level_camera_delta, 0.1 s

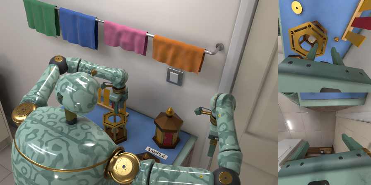R 333 845 799, 1 100 0, 33 0 94, 110. L -70 963 1141, 1 100 1, 46 -1 89, 45. Base. Camera 1119, 2 60 80, 100 -4 0

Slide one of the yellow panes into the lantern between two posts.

R500500500 L505485538499502501504 B500500500
